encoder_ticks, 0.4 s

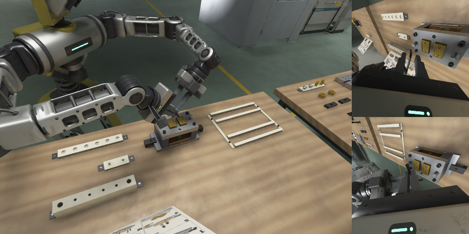R joints 94 39 -89 100 -83 48 -96, 514 -20 202, 30 64 -71, -30 -64 -71, 6. L joints 94 27 -94 69 138 -78 -19, 492 31 183, -29 -64 -71, 72 34 -61, 24. Torso joints 413. Base. Camera 696 -438 627, -27 66 -70, 89 45 8
3119,2491,1034,3181,1109,2595,958,6,3116,2357,979,2830,3617,1165,1831,24,413,0,0,2048

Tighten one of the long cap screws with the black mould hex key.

3119,2491,1034,3181,1109,2595,958,0,3102,2350,977,2846,3606,1191,1838,24,413,0,0,2048
